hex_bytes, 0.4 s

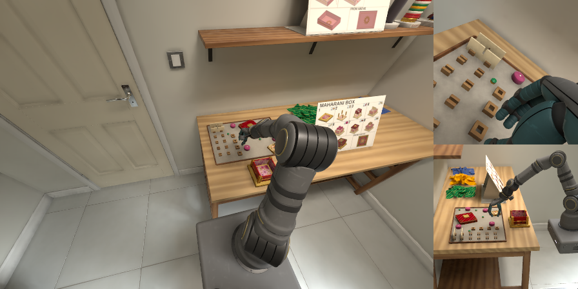R 136 578 540, -17 98 -2, -15 -1 99, 23, tips 12 21 105, 17 57 105, 3 57 105. Base. Camera 681, 0 75 67, 100 0 0

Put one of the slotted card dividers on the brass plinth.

9F4C9B8FA8197037AFB63800800800800800800800800800800800800
